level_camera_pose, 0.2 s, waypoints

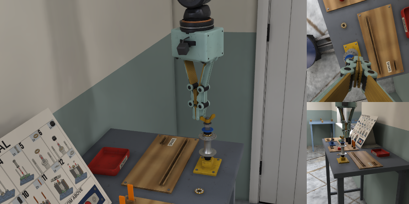R 106 432 982, 1 100 -1, -72 1 69, 0. Camera 612, -2 37 93, 100 6 0
R526608495501600499428501569000

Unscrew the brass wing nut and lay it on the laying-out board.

R528602492500600500425500567000
